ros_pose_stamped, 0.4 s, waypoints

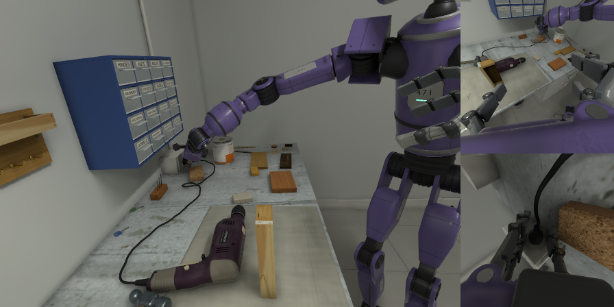R 528 -767 906, -11 -76 -64, 64 44 -63, 40. L 472 87 1197, 11 -87 -48, -91 -28 30, 128. Camera 986 257 1331, -53 -77 -35, -80 60 -10
right_pose: {position: {x: 0.5277, y: -0.7674, z: 0.9063}, orientation: {x: 0.330, y: 0.843, z: -0.412, w: 0.098}}
right_gripper: {position: 0.0398}
left_pose: {position: {x: 0.4724, y: 0.0873, z: 1.1970}, orientation: {x: 0.734, y: -0.448, z: 0.320, w: 0.398}}
left_gripper: {position: 0.1280}

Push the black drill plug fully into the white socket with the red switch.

right_pose: {position: {x: 0.5217, y: -0.7604, z: 0.9085}, orientation: {x: 0.387, y: 0.852, z: -0.245, w: 0.254}}
left_pose: {position: {x: 0.4722, y: 0.0876, z: 1.1971}, orientation: {x: 0.734, y: -0.448, z: 0.320, w: 0.397}}
